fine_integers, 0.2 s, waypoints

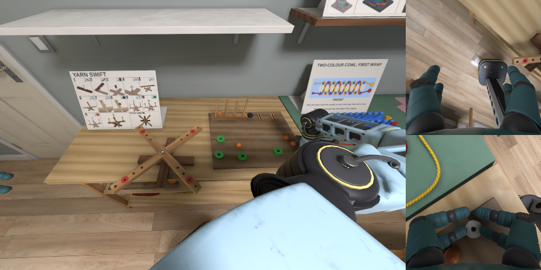R 88 -648 11, -33 -14 -93, -39 92 0, 5, tips 19 -12 107, 19 9 107, -19 17 109, -19 -17 109. L 467 312 283, 0 0 -100, 0 -100 0, 112, tips 19 66 131, 19 -66 131, -19 -66 131, -19 66 131. Base. Head -37 51. Camera 113 -46 585, 51 -38 -77, -60 -80 0
8760,-64755,1072,5514,-27221,977,513,1856,-1208,10721,1857,926,10660,-1857,1724,10898,-1857,-1747,10903,46747,31218,28262,-31413,-5,38,11170,1857,6610,13104,1857,-6607,13105,-1857,-6607,13105,-1857,6614,13101,0,0,0,-6385,8846

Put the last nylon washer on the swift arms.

8749,-64775,1008,5508,-27210,984,280,1856,-1201,10728,1857,698,10773,-1857,1424,10798,-1857,-1447,10803,46743,31207,28269,-31411,-5,16,11170,1857,6610,13104,1857,-6607,13105,-1857,-6607,13105,-1857,6614,13101,-13,-10,-1,-6381,8846
